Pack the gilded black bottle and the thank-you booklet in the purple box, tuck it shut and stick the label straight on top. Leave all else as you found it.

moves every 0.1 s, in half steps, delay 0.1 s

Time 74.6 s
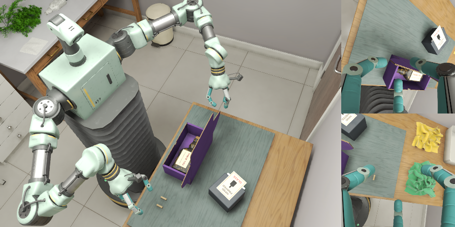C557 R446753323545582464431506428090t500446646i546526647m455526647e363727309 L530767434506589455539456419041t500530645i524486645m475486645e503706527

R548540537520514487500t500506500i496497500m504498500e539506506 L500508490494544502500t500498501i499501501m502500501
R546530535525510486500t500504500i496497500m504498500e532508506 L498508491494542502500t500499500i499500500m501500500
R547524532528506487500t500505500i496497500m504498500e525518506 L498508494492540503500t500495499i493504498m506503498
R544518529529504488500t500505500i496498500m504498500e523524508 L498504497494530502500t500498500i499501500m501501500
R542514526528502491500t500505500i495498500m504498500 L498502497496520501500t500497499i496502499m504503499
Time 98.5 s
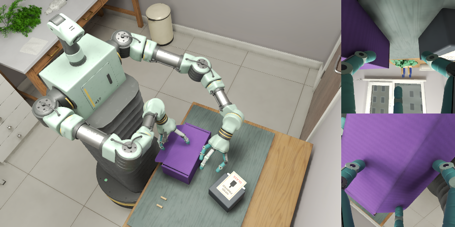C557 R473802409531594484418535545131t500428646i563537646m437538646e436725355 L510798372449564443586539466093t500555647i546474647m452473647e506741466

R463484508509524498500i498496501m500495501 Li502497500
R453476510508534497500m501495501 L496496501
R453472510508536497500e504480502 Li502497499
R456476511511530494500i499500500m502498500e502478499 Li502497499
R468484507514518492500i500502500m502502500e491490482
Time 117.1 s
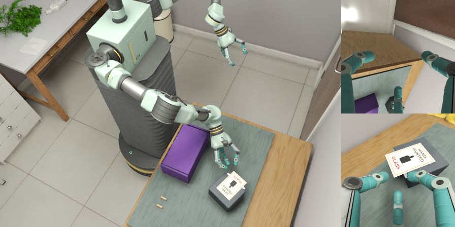C557 R535800372529556423411545499040t500472646i524514646m476514646e473717398 L555772509544584468589465528094t500555647i548472647m452473647e529706597

R513520491486508503500t500503499i496498499m503498499
R513520491t500508497i490495496m509495496
R509516491494504501500t500502500i499500500m501500500
R503510494t500500501
Rm497502502
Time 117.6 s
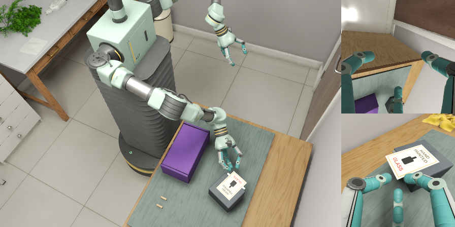C557 R538804371525551417410543500025t500479645i517510645m482510644e476723404 L555772509544584468589465528094t500555647i548472647m452473647e529706597

hold
R497496499
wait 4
R495498498
hold
hold
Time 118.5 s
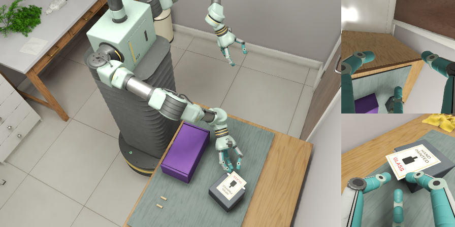C557 R538805370524550417410543500032t500476647i521512647m480512646e477724404 L555772509544584468589465528094t500555647i548472647m452473647e529706597

hold
R499498494
R501498488
R505498479
R508496473
R509496470500498500500
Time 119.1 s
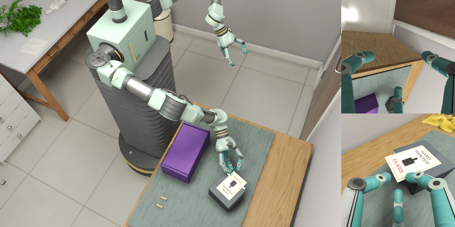C557 R539805368524550417410543500032t500476647i521512647m480512646e476725404 L555772509544584468589465528094t500555647i548472647m452473647e529706597

R506496472
R502496478
R501496486
hold
R498498496
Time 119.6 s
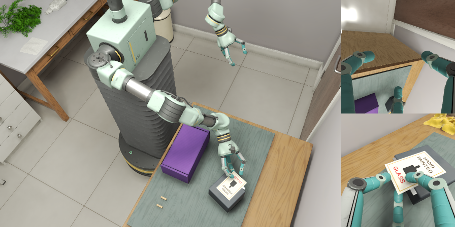C557 R541805363525550417410543499032t500476647i521512647m480512646e475726403 L555772509544584468589465528094t500555647i548472647m452473647e529706597

hold
Rt500504500i496498500m503498500
Rt500505500i496497500m504498500
Rt500505500i496497500
Rt500505500i495497500m504497500
Rt500505500i495497500m504497500
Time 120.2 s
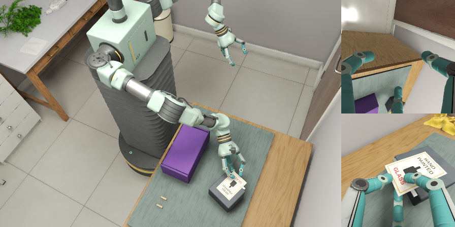C557 R541805363525550417410543499023t500481647i517510647m483510646e475727403 L555772509544584468589465528094t500555647i548472647m452473647e529706597

Rt500505500i495497500
Rt500505500i495497500m504498500
Rt500505500i495497500m504498500
Rt500505500i495497500m504498500
Rt500505500i495497500m504497500
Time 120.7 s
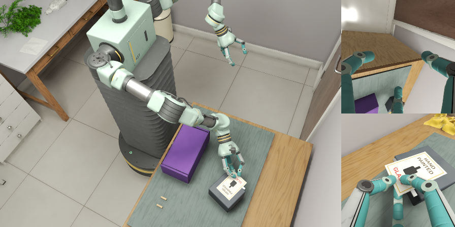C557 R541805363525550417410543499010t500488647i511506647m488507647e475727403 L555772509544584468589465528094t500555647i548472647m452473647e529706597

Rt500505500i495497500m504497500
Rt500505500i495498499m505497500
R497496499m505497500
R497494499t500504497i492496495m506497496
R498488496t500508495i487493492m511494493
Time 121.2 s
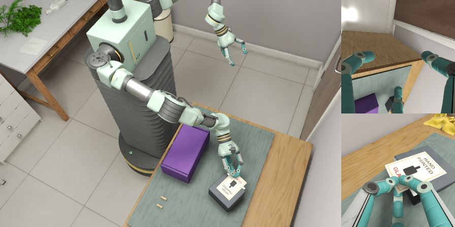C557 R541805363525550417410543499002t500493648i508504648m491505648e475726403 L555772509544584468589465528094t500555647i548472647m452473647e529706597

R497478495t500510494i485492490m512493491
R497464495t500508496i488494493m510494494
R499450494
R500442491499500498500t500508496i487493493m510493494
R502434490496500497500t500509495i486492491m511492493
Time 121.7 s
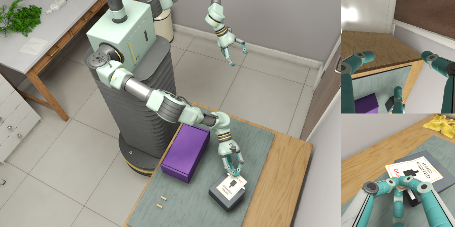C557 R541799362525550417410543499000t500494646i506504647m492505647e475720401 L555772509544584468589465528094t500555647i548472647m452473647e529706597

R498434492492500498500t500507496i488493493m509494494
R499434494489500497500
R498440496486500496500
R497452499488500495500t500508496
R497464499491500496500
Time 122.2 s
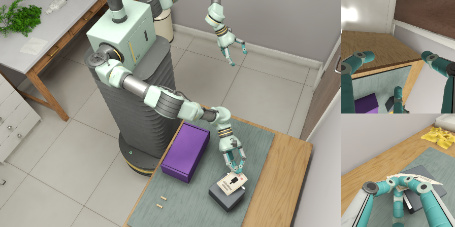C557 R541785360526544414411545496000t500494646i506503647m492505646e474711400 L555772509544584468589465528094t500555647i548472647m452473647e529706597

R497478499495500498500
hold
hold
hold
R495492498504496498500 L490502490502504499500t500499500i498502500m502501500
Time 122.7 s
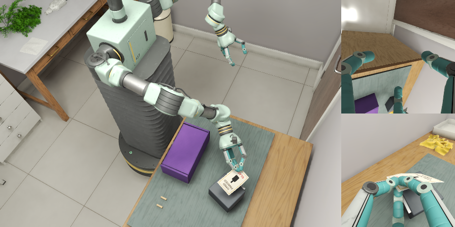C557 R541782360527541413411546494000t500494646i506503647m492505646e475710400 L555772509544584468589465528094t500555647i548472647m452473647e529706597

R493486495506490499500 L484506474505510497500t500495500i492505500m507504500
R490472490513482500500 L476512450511520494500t500496500i496503500m504502500
R490462485518474500500e448454444 L470512427514530492500t500496500i496503500m504502500
R487452480524468499500e427444430 L471508407515536490500t500496500i498501500m502501500
R483448477526464498500 L472500397517538489500i495503500m505503500
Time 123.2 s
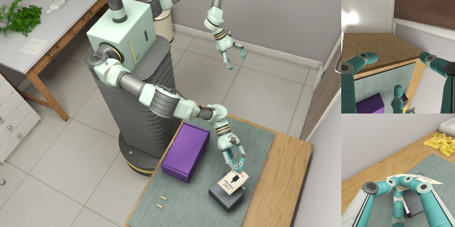C557 R541779359534546418412546489000t500494646i506503647m492505646e469704394 L552774502542585468591461518084t500551647i543475647m457475647e534705589

R481444474527464499500 L479490391516540487500i497501500m503501500e534474385
R478442475526462502500e394472425 L481482392513540486500t500498500i497502500m503502500e524470383
R469450485524462503500m510494494e389488428 L484480393510542485500t500492499i492505499m508505498e515470392
R455466501524462503500m509494495e385506432 L482478394509540484500t500495500i496502500m505503500
R437492527522462504500e386526438 L482478394509540484500t500495500i496502500m504502500
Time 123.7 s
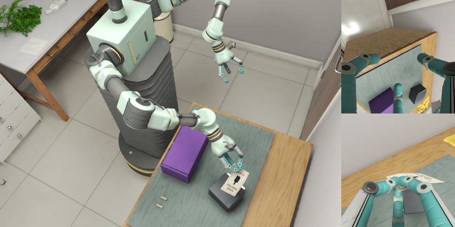C557 R537767355555561443417550474000t500494646i506503647m492505646e442695375 L548773477540584464586452483069t500544646i536479646m464479646e541698560

R422514548521462505500m510494494e390536447 L480476395509540484500i498501500m502501500
R409530567516462505500e389550453 L480474398509540484500t500494499i492505498m508504498
R403532574513462500500t500509495i486492491m511493493e389552462 L476476399509542484500t500495500i496502500m504503500
R403528574511464494500t500510494i485491490m513492492e383564467 L472478400509542484500t500495500
R407522568508464489500t500511494i484491490e381568477 L470480401510542485500t500496500i498501501m502501501
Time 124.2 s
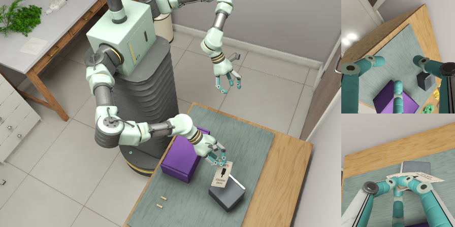C557 R520772367566568469426552458000t500494646i506503647m492505646e416704365 L543768454538583458570445455055t500537646i530483646m470483646e539693539

R417516557508466485500 L465482401509542486500t500496500
R428514547509466479500 L463486404509542486500i497502499m504502499
R440510541510466476500e397550502 L458488407508542489500t500493498i492505497m509505497
R445508536512466476500e404546508 L455490411508542489500t500496500i496502500m504502500
R449506532512464476500t500510495i486492491m512493493e414542512 L450496414507542492500t500496501i498501501m502501501
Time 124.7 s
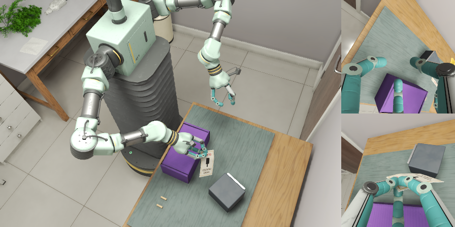C557 R504775379580560492446564445000t500494646i506503647m492505646e392716363 L535765431532582453546443432042t500530645i525486645m476486645e534690521

R451504528514464475500t500511494i485491490m513492492 L444500416508544494500t500498501i499500502m501501502
R457504525515466474500t500510495i486492491m512493493 L443504422507544496500t500496501i498501501m503502501
R462504522515466474500t500509495i487493492m510494493 L440508425507544496500t500495500i497502500m504502500
R465504523515466474500t500508496i489493493m509494494 L439512433506544499500t500495500i496503500m504502500
R467504522515466474500e492504502 L437514436506544499500t500495500i496503500m505503500
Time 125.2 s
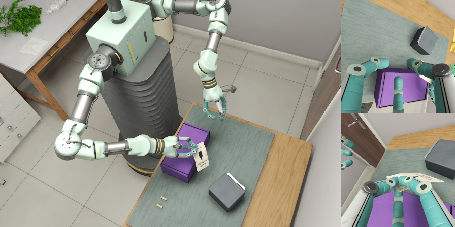C557 R494776384588543519474578442000t500494646i506503647m492505646e378721366 L523767413520584450519447418034t500525647i522487646m479488647e528693506

R466504521515466474500 L435520442505544502500t500495500i496502500
R467502520515466472500 L433522447504544503500t500495500i496502500m505503500
R467502522515464474500t500508496 L432528452502544504500t500495500i496502500
R463506524515466474500 L435530458500544504500t500495500i496502500m505503500
R458510527515468476500 L435536462501546506500t500496500i496502500
